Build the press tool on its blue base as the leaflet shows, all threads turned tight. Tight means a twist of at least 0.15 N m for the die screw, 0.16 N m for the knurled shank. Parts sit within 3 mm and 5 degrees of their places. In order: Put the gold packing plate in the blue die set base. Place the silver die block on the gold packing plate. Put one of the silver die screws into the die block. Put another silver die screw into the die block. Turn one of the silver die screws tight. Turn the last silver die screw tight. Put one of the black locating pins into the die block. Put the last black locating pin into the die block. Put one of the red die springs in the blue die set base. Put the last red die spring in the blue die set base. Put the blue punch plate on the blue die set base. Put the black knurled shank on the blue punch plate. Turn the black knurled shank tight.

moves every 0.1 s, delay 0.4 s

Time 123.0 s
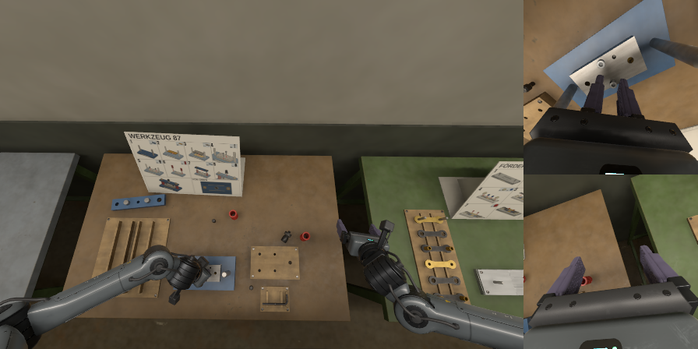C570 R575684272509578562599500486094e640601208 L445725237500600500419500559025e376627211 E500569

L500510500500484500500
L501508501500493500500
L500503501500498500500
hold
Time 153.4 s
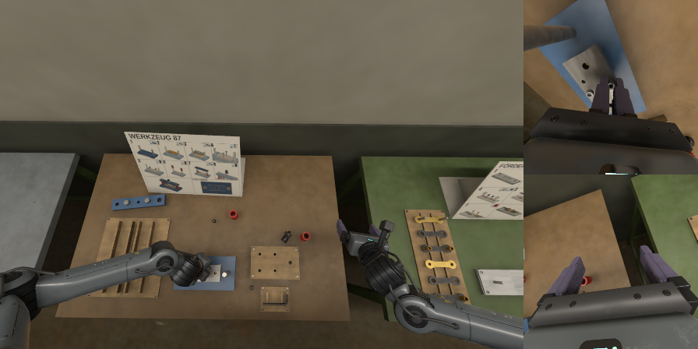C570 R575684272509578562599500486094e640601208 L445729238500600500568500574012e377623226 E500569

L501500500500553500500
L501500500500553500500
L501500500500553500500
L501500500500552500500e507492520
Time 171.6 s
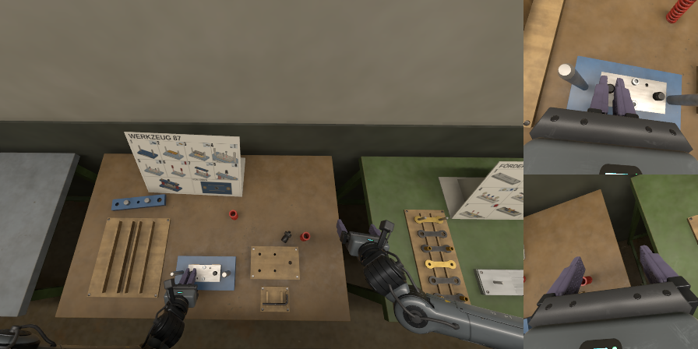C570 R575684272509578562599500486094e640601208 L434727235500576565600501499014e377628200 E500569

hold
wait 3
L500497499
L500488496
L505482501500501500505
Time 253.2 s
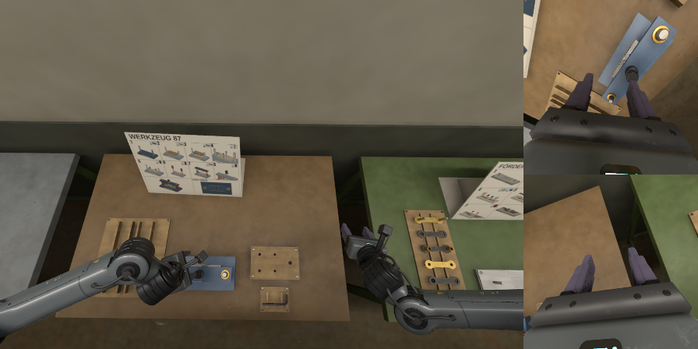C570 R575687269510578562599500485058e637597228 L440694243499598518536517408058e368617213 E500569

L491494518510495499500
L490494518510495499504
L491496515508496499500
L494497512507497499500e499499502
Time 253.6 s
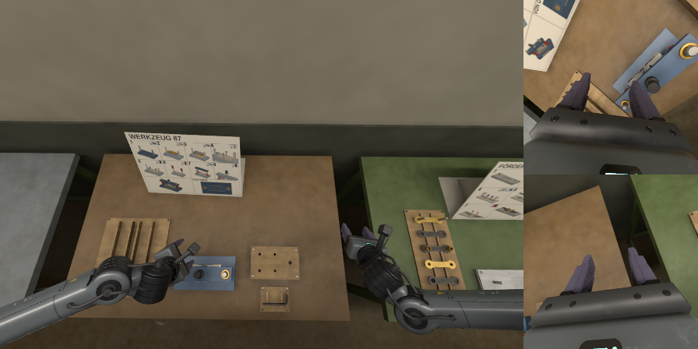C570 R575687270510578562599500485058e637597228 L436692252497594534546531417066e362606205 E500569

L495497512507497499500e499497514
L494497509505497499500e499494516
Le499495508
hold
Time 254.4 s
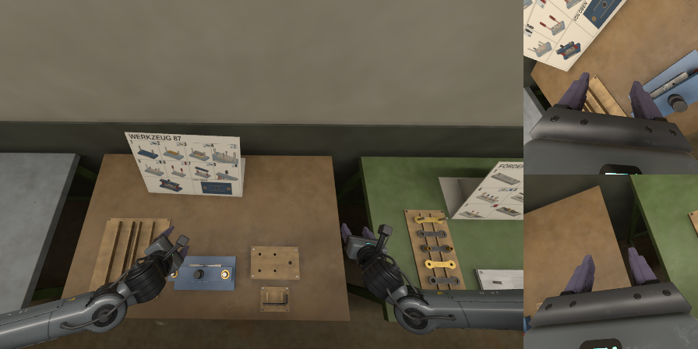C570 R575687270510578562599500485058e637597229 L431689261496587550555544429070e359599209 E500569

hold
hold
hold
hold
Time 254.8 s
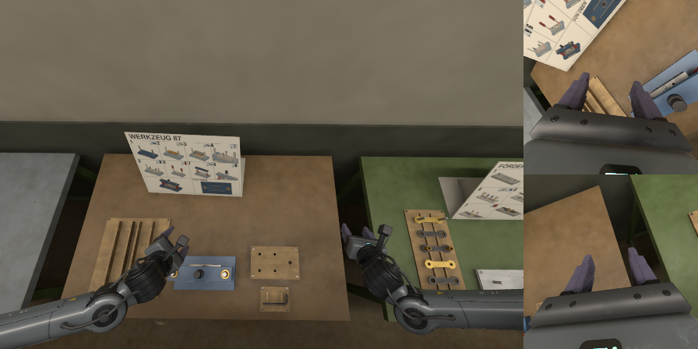C570 R575687270510578562599500485058e637597229 L431689261496587550555544429070e359599209 E500569

hold
hold
hold
hold
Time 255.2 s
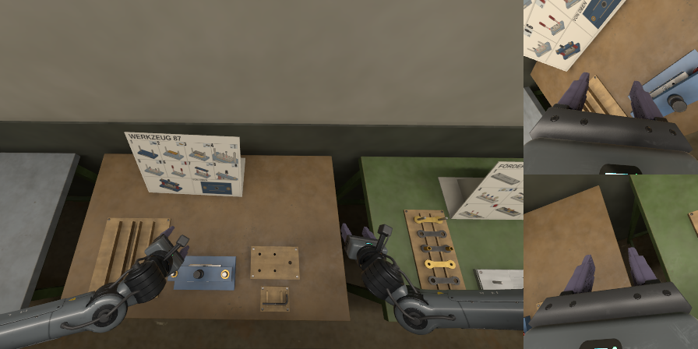C570 R575687270510578562599500485058e637597229 L431689261496587550555544429070e359599209 E500569

done
